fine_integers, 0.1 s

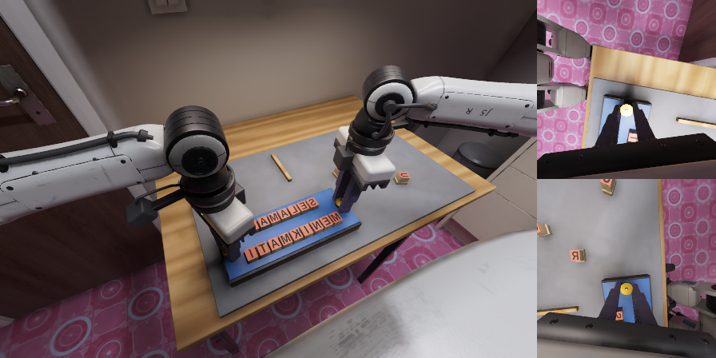R 344 -316 58, 0 0 -100, -96 27 0, 25. L 347 -43 57, 0 0 -100, 95 31 0, 27. Base. Head -25 47. Camera 142 -34 460, 62 -29 -73, -42 -91 0
34394,-31629,5786,-19010,24999,5,2519,34700,-4264,5733,-18460,-25400,-37,2669,0,0,0,-4384,8203

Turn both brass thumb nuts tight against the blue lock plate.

34377,-31629,5794,-18851,25117,5,19,34693,-4285,5754,-18687,-25235,-39,0,-7,-2,-1,-4357,8202
